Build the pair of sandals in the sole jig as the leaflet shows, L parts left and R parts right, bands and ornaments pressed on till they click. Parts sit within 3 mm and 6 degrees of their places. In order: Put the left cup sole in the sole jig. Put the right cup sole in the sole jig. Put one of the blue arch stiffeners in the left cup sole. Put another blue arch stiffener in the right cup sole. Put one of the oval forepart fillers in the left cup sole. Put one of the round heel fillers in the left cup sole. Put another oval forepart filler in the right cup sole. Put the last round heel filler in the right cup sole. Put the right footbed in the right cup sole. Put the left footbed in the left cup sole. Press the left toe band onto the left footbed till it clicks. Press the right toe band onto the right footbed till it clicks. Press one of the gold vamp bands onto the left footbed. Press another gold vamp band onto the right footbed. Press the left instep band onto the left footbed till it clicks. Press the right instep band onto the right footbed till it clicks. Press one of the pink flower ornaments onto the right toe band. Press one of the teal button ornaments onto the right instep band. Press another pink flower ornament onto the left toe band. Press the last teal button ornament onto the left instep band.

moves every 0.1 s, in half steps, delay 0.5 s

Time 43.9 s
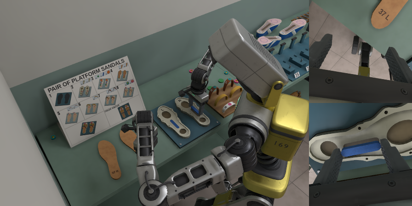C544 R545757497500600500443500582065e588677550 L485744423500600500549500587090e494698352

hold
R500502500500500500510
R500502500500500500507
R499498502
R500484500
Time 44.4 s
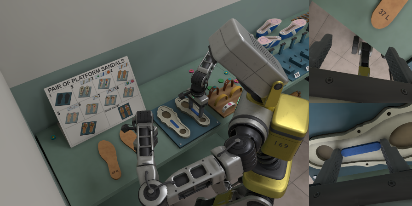C544 R545760497500600500443500582065e587679550 L485744423500600500549500587090e494698352

R501468503500498500500
R503472520500482500500
R504486539500464500500
R505496553500452500500
R505500560500444500500
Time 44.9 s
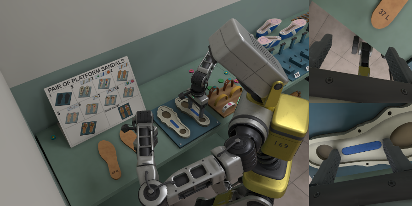C544 R545759497500600500443500582072e587678550 L485744423500600500549500587090e494698352

R506502563500442500500e551496508
R506502563500442500500e547496506
R505500565500440500500e545500505
R505502565501440498500
R506504563501440498500
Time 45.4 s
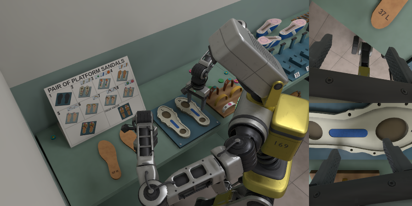C544 R546755508500600500419500559072e598677552 L485744423500600500549500587090e494698352

R506502563500440500500
R506500563500442500500
R504502562500442500500
R504502558500446500500
R504502550502452501500
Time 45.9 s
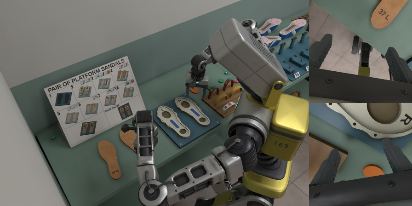C544 R547755525501600500400501508072e609677553 L485744423500600500549500587090e494698351

R504500539502464501500
R501500526500476500500
R500500512500488500500
hold
R500500500
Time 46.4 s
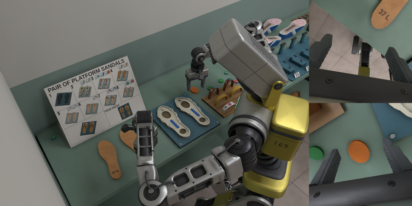C544 R549756541500600500409500459072e617679553 L485744423500600500549500587090e494698351

R500500500500500500500
hold
R500502500500500500482
R500520500
R500538500
R500542500e486504501
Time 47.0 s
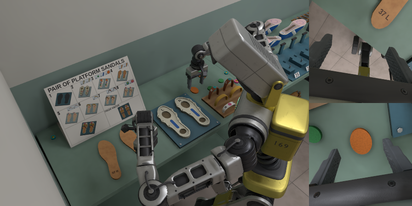C544 R549756544500600500414500449072e618679553 L485744423500600500549500587090e494698352

R500534500e484498500
R500518500e493500501
hold
R500500500
hold
R500500500500500500483
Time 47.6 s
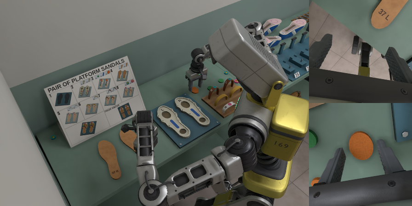C544 R549763544500600500414500449054e615680553 L485744423500600500549500587090e494698352

hold
hold
hold
R500498500
R500482500
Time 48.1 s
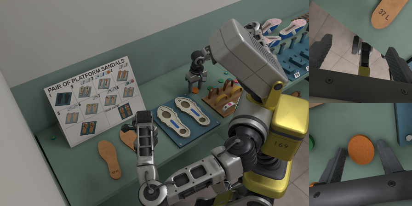C544 R549765544500600500414500449049e614680553 L485744423500600500549500587090e494698352

R497466496
R478458474500498500500
R459458447
R438468422500496500500
R426480408500496500500e402476491
R422490401e389478481
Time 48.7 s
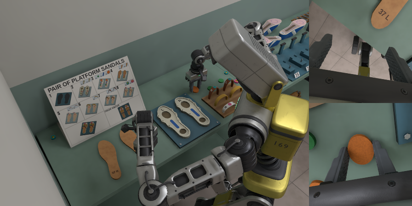C544 R549761544500600500414500449041e616679553 L485744423500600500549500587090e494698352

R421490400500498500500e388484471
R421492400499496502500e392494464
R422494401499496502500e395496455
R426498408499496502500e401498447
R434502417
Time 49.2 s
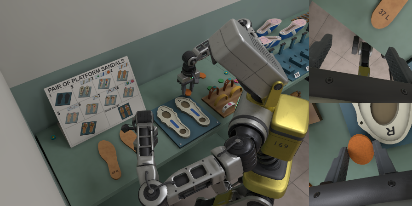C544 R533753524500600500415501447041e594674551 L485744423500600500549500587090e494698352

R453510441500498500500
R472516464
R486512483
hold
hold
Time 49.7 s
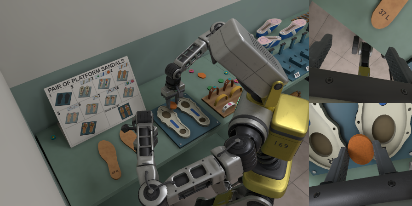C544 R512752499500600500417500444041e567673539 L485744423500600500549500587090e494698352

hold
hold
hold
R501500503
hold
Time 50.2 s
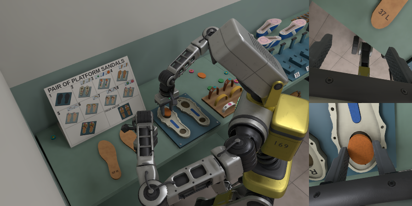C544 R508755494500600500417500444041e562675535 L485744423500600500549500587090e494698352

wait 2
R500510500498498499500
R500520500
R500522500
R498518499
R498514499
R500510500
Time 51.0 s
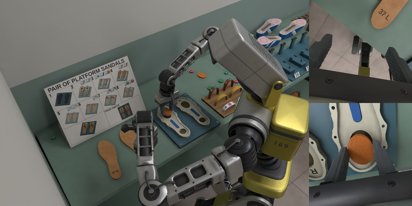C544 R508755494500600500418500443041e562676535 L485744423500600500549500587090e494698352

hold
hold
R500500500500500500510
hold
hold
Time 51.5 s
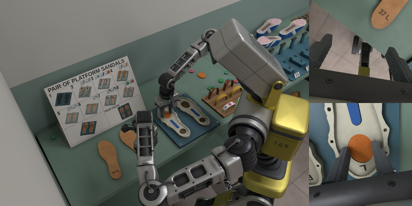C544 R508760494501600500418500443037e561678535 L485744423500600500549500587090e494698352

hold
hold
R500486500
R502470501
R525470521500506500500
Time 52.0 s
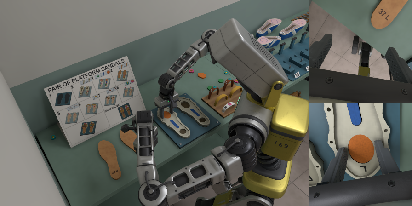C544 R508760494501600500418500443047e561678535 L485744423500600500549500587090e494698352

R555482549500514500500
R579494572500520500500
R592500581500522500500
R598502583500522500500e616494551
R597502584500524500500
R597502584501524498500
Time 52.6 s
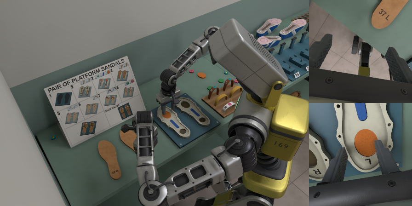C544 R514755499501600500415500447047e568675540 L485744423500600500549500587090e494698352

R599504585501524498500
R597502584501524498500
R597502584500524500500
R592502581500522500500
R585504573501520498500
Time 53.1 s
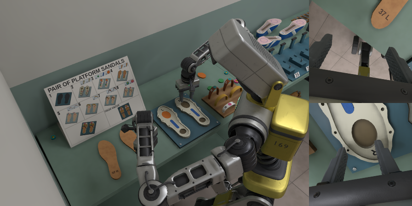C544 R540755521500600499406500466047e600675553 L485744423500600500549500587090e494698351

R566502558501516498500
R547500543501512498500
R526500524
hold
hold
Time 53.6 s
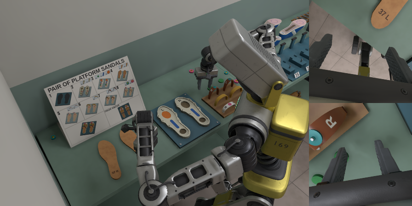C544 R565756542500600499401499487047e635683549 L485744423500600500549500587090e494698351

R500500500
R500502500500500500497
R500516500
R499534502
R499540502
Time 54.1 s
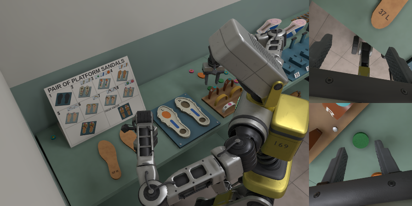C544 R571756548500600500400500492047e642685546 L485744423500600500549500587090e494698351

R500536500
R500524500
hold
R500500500
hold
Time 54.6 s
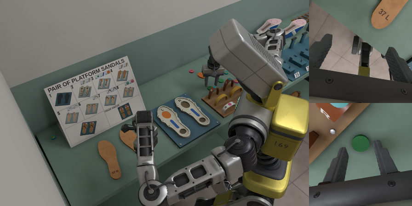C544 R572761548500600500400500492044e640685547 L485744423500600500549500587090e494698352

hold
hold
R500500500500500500483
hold
hold
hold
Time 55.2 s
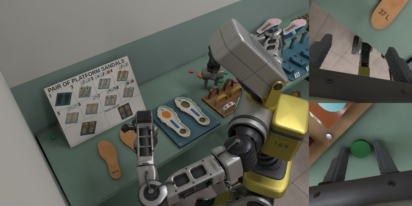C544 R572764548500600500400500492044e639685548 L485744423500600500549500587090e494698352

R500494500
R500478500
R492462493500504500500
R469456478500512500500
R443462459500520500500
R421476444500526500500
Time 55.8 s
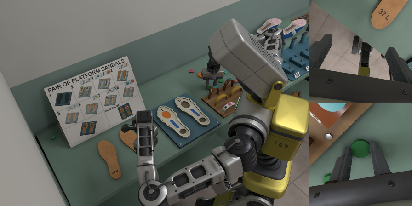C544 R572764548500600500400500492031e640685548 L485744423500600500549500587090e494698352

R410488431500532500500
R409494421500536500500e382470519
R414496415499538502500e381472507
R424494411499538502500
R433494403500540500500
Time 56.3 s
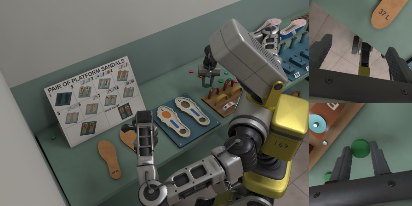C544 R561755541500600500400500505031e630682551 L485744423500600500549500587090e494698352

R441496396500540500500
R450496392499538502500e394490468
R460496388499538502500
R468494386499538502500
R478494384497538501500
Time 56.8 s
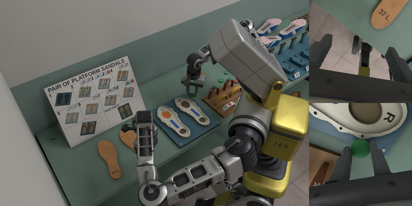C544 R539753517501600500408500539031e598676552 L485744423500600500549500587090e494698352

R486496386497536501500
R491500397500532500500
R493506414500526500500
R497514441499518502500
R500518468499512502500e475506475
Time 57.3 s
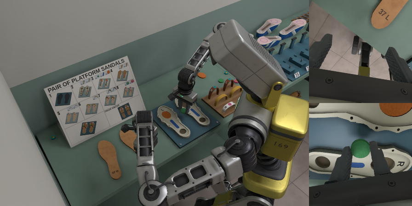C544 R528752487500600500427500568031e570675542 L485744423500600500549500587090e494698352

R500512488
hold
hold
hold
R500510500
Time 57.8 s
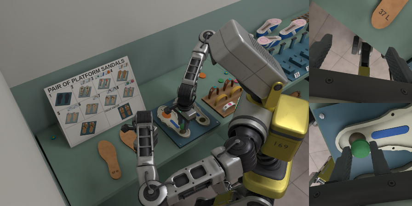C544 R527754467500600500443500582031e556677530 L485744423500600500549500587090e494698352

R500520500
R500522500
R500516500
R500512500
R500510500
R500508500
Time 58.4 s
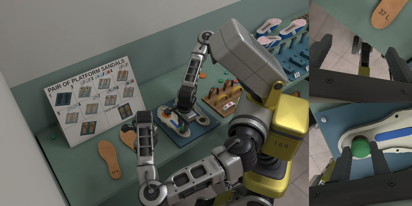C544 R527756467499600500443500582031e555678529 L485744423500600500549500587090e494698352

hold
hold
R500502500500500500510
R500502500500500500508
hold
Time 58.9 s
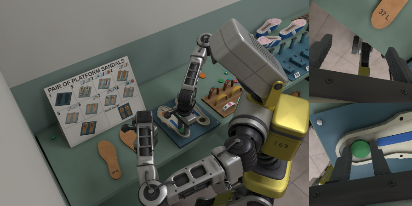C544 R527760467499600500443500582031e555680529 L485744423500600500549500587090e494698352

hold
R500492500
R500474500
R499456502
R500444500
